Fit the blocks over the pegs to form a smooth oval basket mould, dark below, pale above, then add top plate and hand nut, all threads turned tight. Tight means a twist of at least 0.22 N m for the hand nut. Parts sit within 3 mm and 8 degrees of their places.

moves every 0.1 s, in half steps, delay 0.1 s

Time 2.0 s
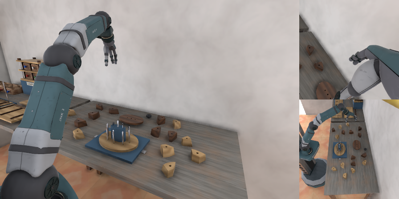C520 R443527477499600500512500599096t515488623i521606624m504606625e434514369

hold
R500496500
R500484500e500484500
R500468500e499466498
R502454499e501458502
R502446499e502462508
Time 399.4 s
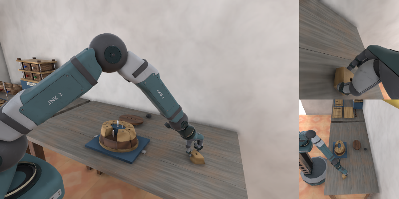C520 R556619401507600500587494550021t516521624i515570626m507544567e473507354

R495488503503504505500t501517496m500500497
R484478508505510511500i502483495m500501498
R474470515509516518500
R459466520511526528500
R450466525512534534500
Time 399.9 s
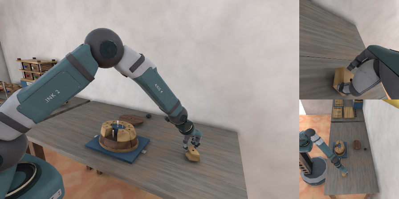C520 R551614404497600505591501541021t516521624i514570625m507545563e470504354

R442466527511538537500
R438466528510542538500
R435468526508546538500
R434468524505546538500
R433468522502546535500
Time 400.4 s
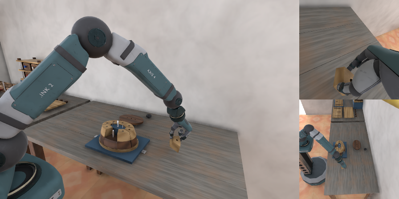C520 R534605411468592522595531505021t516521624i514570625m507545563e463498355

R432468520499548534500
R431468518494550534500
R429468515491550531500
R428466513487550529500
R427466511485550528500
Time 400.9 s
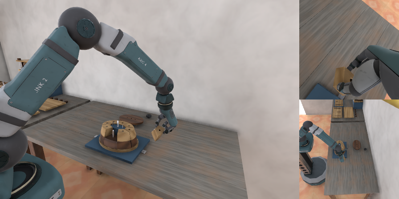C520 R515596416456582537574556464021t516521624i514570625m507545563e456493356

R427466511481550525500
R427466510478550522500t500517497i503483496m500500499
R428468507474550520500
R428474502472548516500
R427478501468548511500
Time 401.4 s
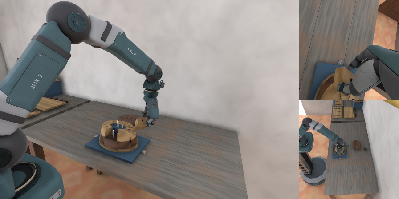C520 R495587418459581542536556426021t515521625i515570626m507545563e448489358

R428480500464548509500
R430484499462546505500
R431486496461542502500
R430486494459540498500
R434490493456540493500
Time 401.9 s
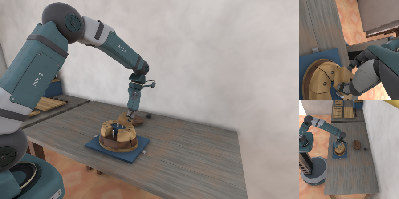C520 R476583417471592528497528404021t515521625i515570626m507545563e442489363

R440502492457534490500
R449516492462528490500
R461526493471522490500
R472532494478514491500
R487528495488508495500
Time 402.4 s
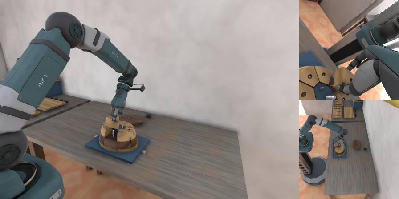C520 R462586415485599502472498404021t515521625i515570626m507545563e438493371

R496520497495504498500
R499508498
hold
R500500500
hold
hold
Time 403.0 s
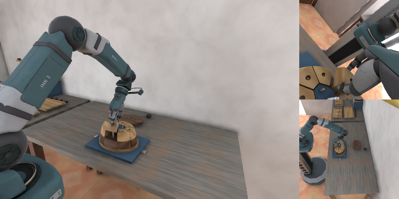C520 R461589414487599498469494405021t515521625i515570626m507545563e438495374

R502504499
R502506499499502498500
R502508499
R500510500497502499500
R499512498
R500510500
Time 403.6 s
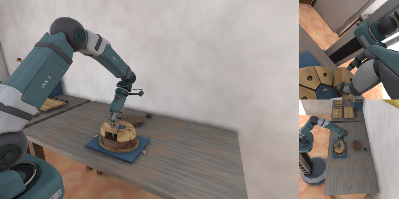C520 R461591414487599497468493406021t515521625i515570626m507545563e439496375

R502510499
R501512502
R501512502501502497500
R500512500
R500510500500500500500
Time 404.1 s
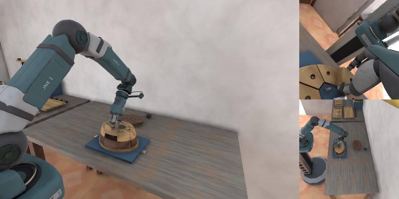C520 R462594414488599497467493406021t515521625i515570626m507545563e440497376

R500510500
R501510502
R500510500
R500510500
hold
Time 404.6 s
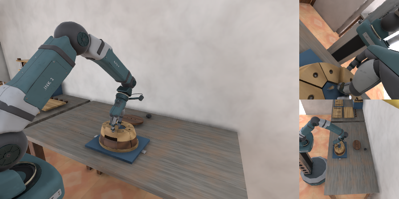C520 R462597414488599497467493406021t515521625i515570626m507545563e440498377

R500500500
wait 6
R500498500
hold
Rt502517496
hold
hold
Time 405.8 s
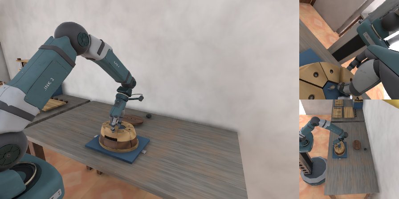C520 R461597414488599497467493406021t515521625i515570626m507545563e440498377

Rt501509498i501492498
Rt499500500i500499500
Rt499498500i500502500
Rt499496500i500504500
Rt500497500
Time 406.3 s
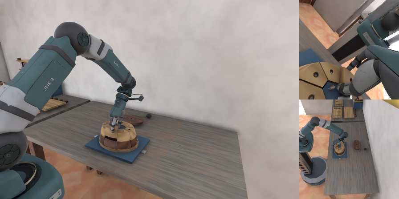C520 R461597414488599497467493406024t515520625i515571626m507545563e440498377

Rt500499500i500503500m500499503
Rm500498507
Rt501501500m500498507
Rt501501500m500499507
Ri500499500m500500505
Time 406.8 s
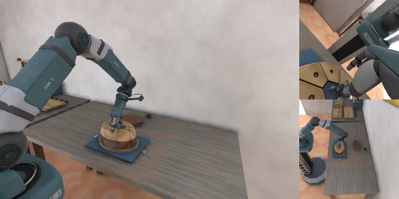C520 R461597414488599497467493406026t515518625i515575626m507543568e440498377

R500496500t500501500
R500490500m500501502
R500482500
R500472500
R500468500
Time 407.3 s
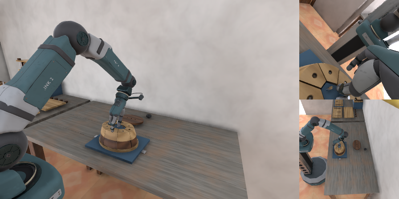C520 R461595414488599497467493406025t515519625i515574626m507544574e440498376

R499472498
R500482500
R500492500
R500498500
hold
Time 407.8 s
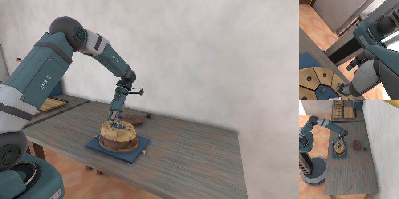C520 R461589414488599497467494406025t515519625i515574626m507544574e439495374

hold
Rt500498500i500503500m499500501
Rt500486501i500518498m499504513
Rt500466497i501535493m497527535
Rt500454487i504542488m497564538
Rt499460483i506535485m499578520
Rt498476485i505522488m501557501
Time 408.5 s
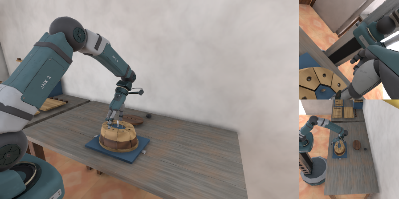C520 R461589414488599497467493406084t515488623i516607620m504568609e439496374

Rt500490492i503512492m501527494
Rt501496495i501505496m500511495
Rm500506497
R501498502503498501500t501502501i500498501m500501500
R504496507508494503500t500506504i500495503m500497502
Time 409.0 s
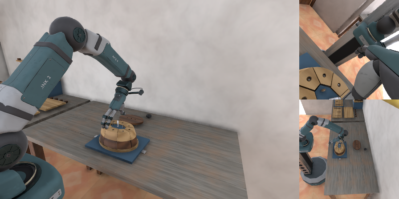C520 R461589414488599497467493406096t515464607i521629607m504629609e439496374

R505494515514486506500t500501500i500499500m500499500
R509492522521476510500t500504503i500497502m500498501
R513490531529468513500t500499500i500502499m500501500
R515486539536460514500t500504503i500498501m500498501
R515484544538456513500t500508505i500495503m500496502
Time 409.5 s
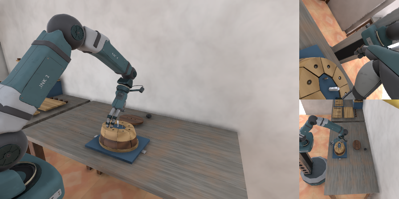C520 R463588420480597510483507402096t515468610i521626609m504627610e438494372

R515484544537454511500t500501500i500501499m500501500
R515486544536452509500t500502501i500500501m500500501
R516486546534450506500t500494497i500503500m500502500
R514488547531450505500
R512492547530448503500t500496498
